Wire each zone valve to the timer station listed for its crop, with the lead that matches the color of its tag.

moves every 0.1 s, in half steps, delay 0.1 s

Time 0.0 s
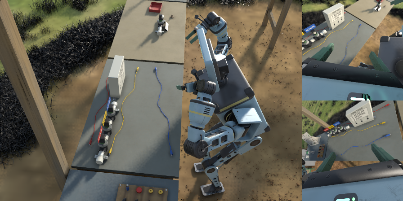C547 R568788665427559466487537592110e643821704 L555784548465561571592506539110e563807458

hold
R500496500e508492496 L500496500
R502484500e520478493 L502484500e506482498
R504470500e526462491 L504468500500500502500e508464494
R504456500500500502500e526450491 L504454500e512452496
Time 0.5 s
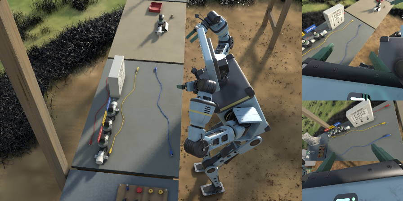C547 R568786665427559466487537592110e645819703 L556781548465561571592506540110e563805457

R502450500e522444493 L502450500e510450500
R500454500e516448497 L500454500e510454500
R500460500e514454499 L500460500e510458498
R502462500e514458501 L502462500e510458496
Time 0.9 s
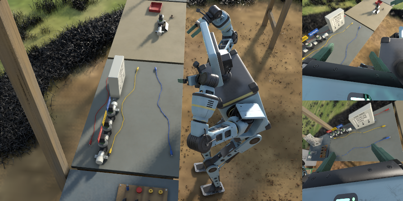C547 R569775665426559466487537592110e649807702 L556771548465560571592507539110e565794457

R502458500500500502500e514454499 L502458500500500502500e512456498
R502462502e514458499 L502462500e512460498
R502466500e512458500 L500464500e512464498
R500466500e514454503 L500464500e514462497
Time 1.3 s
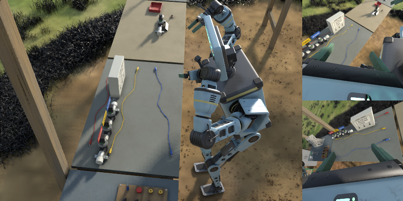C547 R569767665426558466487537592110e652797702 L557762548464560571592508539110e568785457

R498462500e516448503 L498462500e518460497
R498466500500500498500e518446503 L496468500500500498500e520464495
R496476498e522448501 L494480500e522474493
R494492498500500498500e518464499 L494494498500500498500e514490495
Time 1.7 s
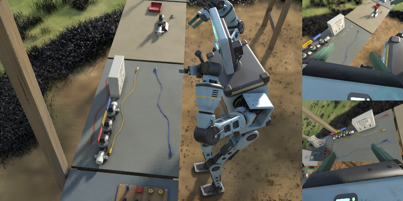C547 R569759665426558466487537592110e656786702 L556754549465561571592507539110e572777456

R494500500500500498500e510482498 L494502498500500498500
hold
hold
R502498500
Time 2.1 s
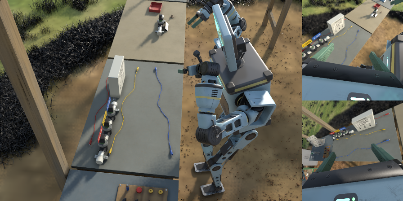C547 R568759665427560466487537592110e658781702 L555755548466561572592506539110e574776455

R502498500500500500460 L502498500500500500460
R494508500500498502460 L496514488496492496460
R484518497498494506460 L491534470492482492460
R472532497496492510460 L488548456488476488460
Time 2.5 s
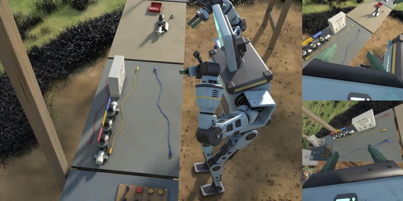C547 R567760665427559465486537592083e658781702 L555757546464563569590504543087e574776454

R462542495494490510460 L486554447487472485460
R456550492494490510473 L484556445487470485468
R450554492496490510500 L484556447485470485500
R448556490496492508500 L484556445485470485500
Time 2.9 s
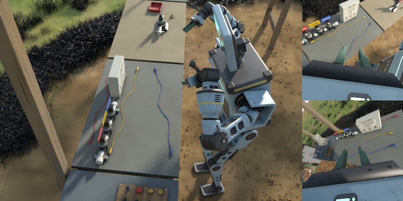C547 R558770663426551457476540589034e657789703 L551769535458573554579500561033e580778448

R448556488496492504500 L484554445484472487500
R448554486498494502500 L486552445482470487500
R447556484e471498513 L486554445482470487500
R449556484500498500500 L486552445482470491500
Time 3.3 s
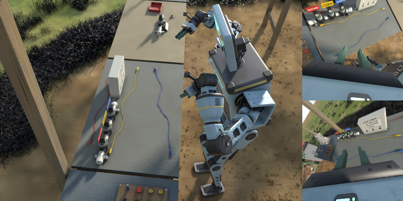C547 R546783660427548452471541586034e653791705 L548781523456583534563501578033e585780443

R449556482500498498500 L486550445482470491500
R449556480502500496500 L486548443482470491500e521492485
R451556478506502494500 L486550443482468493500e527486481
R451556474508504492500 L486550441482468495500e527484483
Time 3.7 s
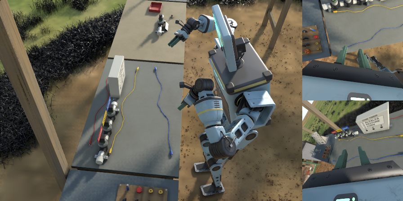C547 R534796656428551452471541587034e644788708 L545793510457589513544508589033e588780440

R451556472508506492500 L486548441484468497500e525486485
R453558472508508490500 L484552439486468499500e518502489
R455556470510508488500 L484550439486468501500e514514489
R455556468514510489500 L486552439490466504500
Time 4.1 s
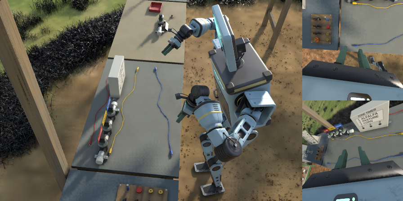C547 R523808650430559460478536591034e629783712 L542804497458590491521519596033e594779436

R457558468516512489500 L486554437492466508500
R459556466518512489500 L484554437496466512500
R463554467521514487500 L484556439501466514500
R469550469521514487500 L486556441505468514500
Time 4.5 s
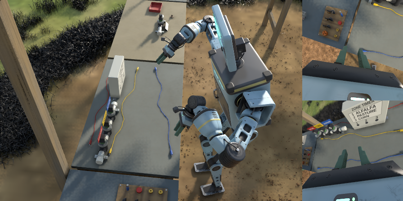C547 R513821643433570474489526596034e608785712 L539816483457587476494524597033e599785432

R473546469520514489500 L488556446509470516500
R475544469520514489500 L488556450515472519500
R479542471520514489500 L488554452517476519500
R483536473518512491500e421518459 L490550456517478517500
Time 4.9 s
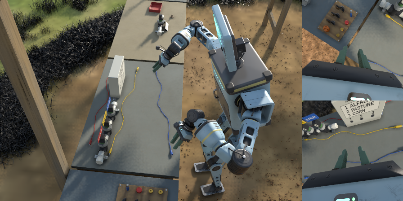C547 R507832636439579492501511599034e585791706 L536829471452583473469513594033e609792428

R487530477516512493500e433512461 L491544464517480515500
R493518486512508494500 L495528476514488509500
hold
R500500500 L500500500
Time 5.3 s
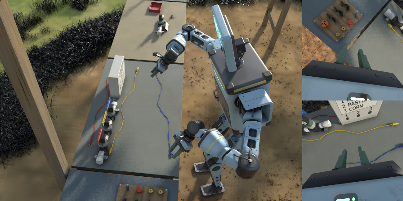C547 R505837631443582505509500600034e571794698 L534837464448582476458500591033e618795425

hold
hold
hold
E503504
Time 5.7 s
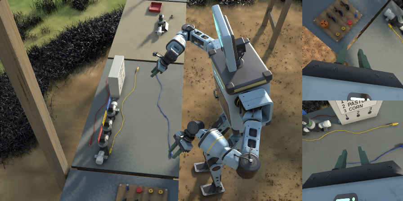C547 R505837631443582505509500600034e570794698 L534837464448582476458500591033e618795425

E516523
E535550
E549572
E550573
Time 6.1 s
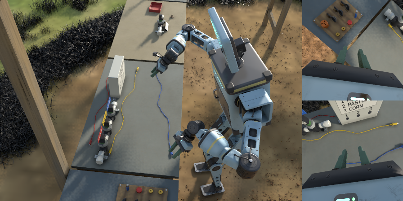C547 R505837631443582505509500600034e570794698 L534837464448582476458500591033e618795425

E535552
hold
hold
hold
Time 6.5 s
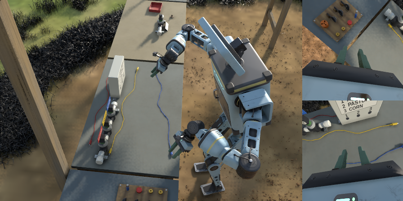C547 R505837631443582505509500600034e570794698 L534837464448582476458500591033e618795425

hold
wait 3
B507497491
B520491475
L495502503500500500500 B534484458
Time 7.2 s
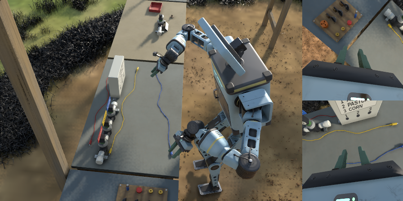C547 R505837633442582506510500600034e570794699 L533837465448582476459500591033e616795425

L488504505 B544479447
B548477442
B546478444
B539481452
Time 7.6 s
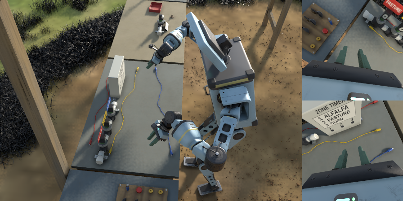C547 R496837658444582514524500597034e572794713 L499837488445582485473500596033e576795436

B527487467
B512494484
hold
hold
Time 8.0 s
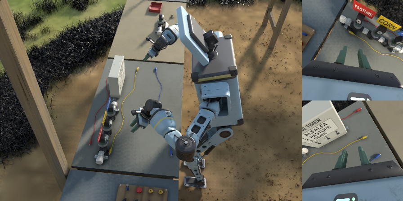C547 R493838677446582520535500594034e575794724 L477837509444582490483500599033e548795447

hold
hold
hold
hold
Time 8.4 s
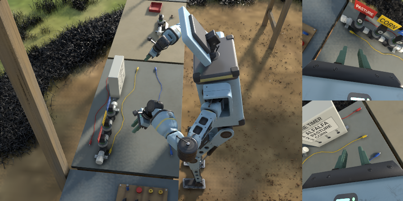C547 R494837676446582520535500594034e575794723 L479837507443582490483500599033e550795447

hold
hold
hold
R494510510500514500500 L492508502500492502493
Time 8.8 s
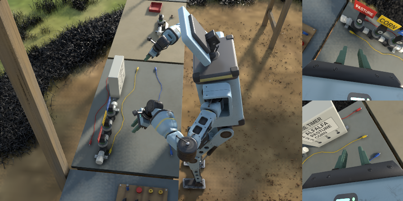C547 R494837676446582520535500594034e575794723 L479837507443582490483500599033e549795447

R490518520500528500500 L484516502502482504500
R486522522500534500500 L480520502502478504500
R486520524502536500500 L478520502500476504500
R486522524502538500500 L480520504500476506500
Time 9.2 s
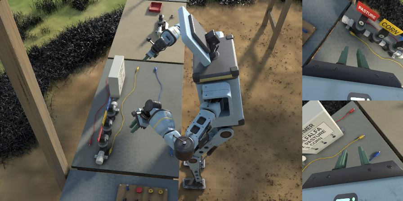C547 R492840679450582529550500587034e571796722 L476840508443581485473499596026e546797449

R486522524502538502500 L480518504502476506500
R488522524502538502500 L480518502502478504500
R488522524500536500500 L480520502502478504500
R488522524500536500500 L480520504502476506500
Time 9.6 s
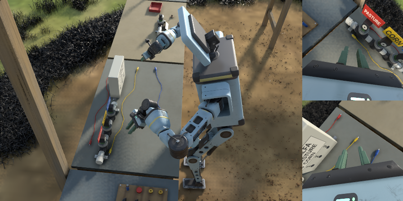C547 R489845685460581543573499569034e564800718 L472844508444579475456497590026e539801455

R488522522502538500500e470508482 L480520504500476506500
R488522522502536500500 L482520502500478504500
R488522522500536500500 L482520502502478504500
R490524522500536500500 L480520502502476506500
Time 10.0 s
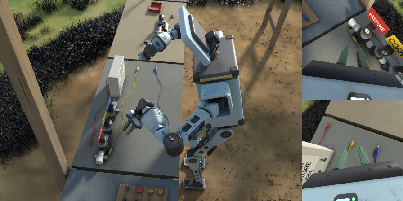C547 R487850690474581553589499546034e557802714 L467849509446577466441494580026e534805460

R490524522502536502500 L478522504500476506500
R488526520502536502500 L480524502500478504500
R488528520502538500500 L478526500502478504500e480510528
R486530520500538500500 L476528498502478506500
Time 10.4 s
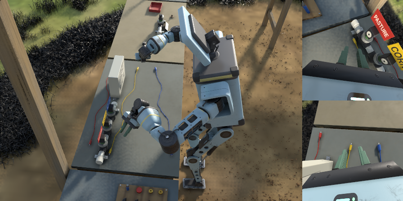C547 R484855694489580559598499519034e552806709 L463854509450575457428491569026e529809467

R486536520500536500500e472506474 L474532498502478506500
R486544520502534500500e470500472 L470542494502478504500
R484550516502530502500e472510470 L464550488502482504500e482506530
R484556510500518502500 L462556482500488502500e486502522
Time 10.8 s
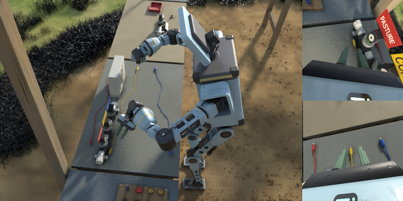C547 R482863699506580560600499491034e545808702 L457861508455574450417487555026e525813473

R486558504 L464556476e494510518
R490552502500500500500 L470552478
R490540500 L476540482
R496526500 L486524490
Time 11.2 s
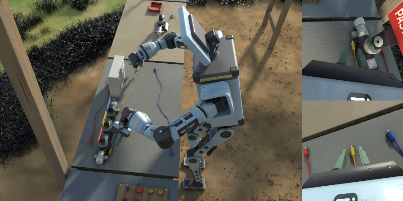C547 R478875700511579560598500482034e542813697 L449873503458574447414486550026e523814478

R498506500
L500498500
hold
hold
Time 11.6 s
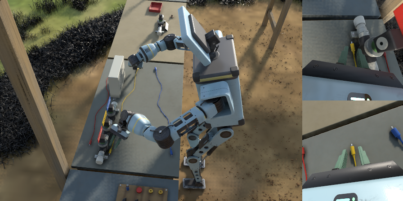C547 R478878700511579560598500482034e541814695 L447876502457574447415486550026e523816479

hold
R500504504 L496508496
R500506506 L490514492
R502512506 L488520490
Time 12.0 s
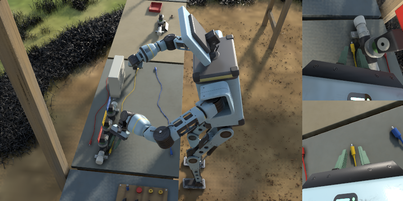C547 R478879701511579560598500483034e541814695 L447877501457574447415486550026e523816479

R500514504 L490522488
R500514502 L492520490
R500510500 L492514492
R500508500 L494510494
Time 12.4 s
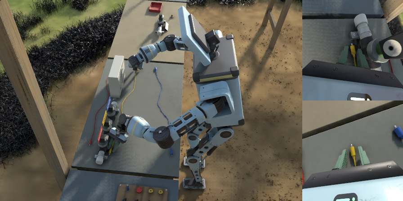C547 R478882701511579560598500483034e541815695 L444882499457574447415486550026e523818480

R500506500 L496508496
hold
L500502498
hold
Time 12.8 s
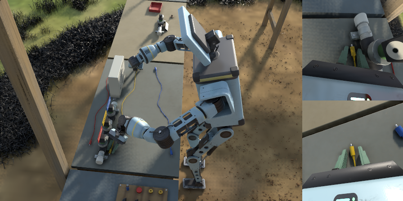C547 R478883701511579560598500483034e541816694 L444883498457574447415486550026e523818481

L500500500
L500500500500500498500
R500502500 L502504500494500488500
R500504500 L502506498486500478500
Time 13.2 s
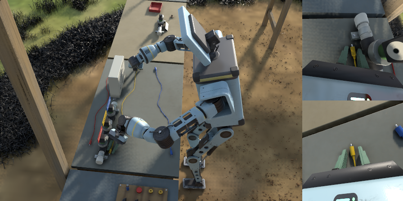C547 R478883701511579560598500483034e541816694 L444883498459574447414488550026e523818481

R500506500 L502504500490500484500
R500506500500500500466 L502502500496500494473
hold
hold
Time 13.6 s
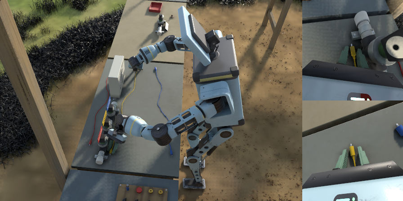C547 R478884701511579560598500482024e541816694 L444884498466574443414500551018e521818485

hold
L498502500
L498504500
R500504500
hold
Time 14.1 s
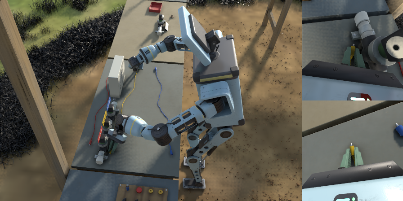C547 R478884701511579560598500483012e541816694 L444884498466574442414500551012e521818485

R500506500 L500506500
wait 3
R504492496 L514492504
R508478490 L532478506
R512458484500498500500 L546458510500502500500
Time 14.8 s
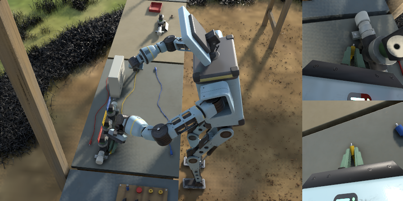C547 R478883701511579560598500483012e541816694 L446884498466574443414500551012e521818484

R516452476500492500500 L554450515500504500500
R512462472500482500500 L544456520500512500500
R504476472500472500500 L530466526500520500500
R498486474500466500500 L520474526500522500500
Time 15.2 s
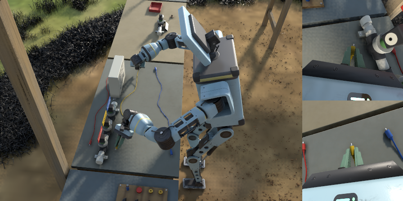C547 R481874696506579560600500490012e544813699 L456874502462574445417499555012e525815476

R496490474500464500500 L514478526500524500500
R498492474500464500500 L510482526500524500500
R496494474500466500500 L508482528500524500500
R496496476500466500500 L506484526500524500500
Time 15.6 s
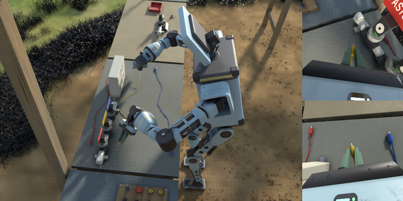C547 R480872690489579560599500517012e547811703 L459869508453574452428499569012e526812472

R494498474500464500500 L504486526500524500500
R496498476500464500500 L504486526500524500500
R496498476500466500500 L506486524500524500500
R496498474500466500500 L506488524500524500500
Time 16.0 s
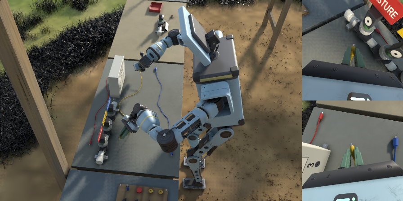C547 R479871685474579555591500543012e549810706 L460865513445574462442499581012e528810469

R496498474500466500500 L504488526500524500500
R496498474500466500500e510488514 L504486526498524500500
R494498476500466502500 L504486526500524500500e502486492
R494498476498464502500 L504488526500524500500e502484492
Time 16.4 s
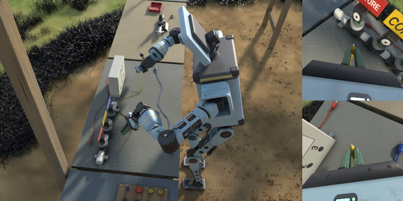C547 R478870679460579547576500565012e552808708 L461862519439574472458500591012e529809467

R494498474498464500500 L502486526500524502500
R496502474500466500500 L504490524500524500500
R494498472500466502500 L502486526500524500500
R494498474500464500500 L500488526500524500500
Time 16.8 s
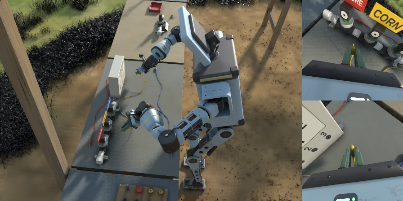C547 R477870674449579534556501583012e555806711 L462860525434574484475499597012e529806465

R492500476500464500500 L500490526500524500500
R490502474500466502500 L498490526500524500500
R486502476500466502500 L494492526500524500500
R474506480500468500500 L482498522500522502500
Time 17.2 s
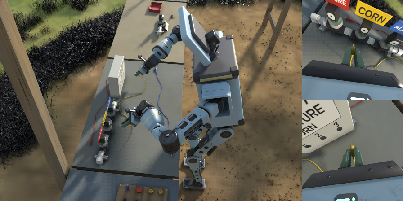C547 R475870668441579519532501595012e557806713 L461857531433574496494500600012e530805464

R464510488500472500500 L470504518500518502500
R458514494500480500500e482496490 L462510514500514500500
R460512500500490500500e480496488 L462510510500508500500e486496514
R476506500500496500500 L478506504
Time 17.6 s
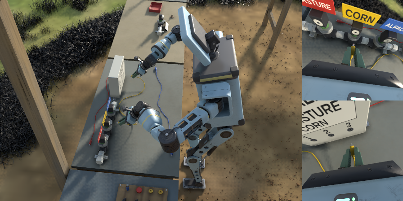C547 R468872665439579507512500599012e555805712 L455858535432573505508500600012e529805465

L494500500
hold
hold
hold
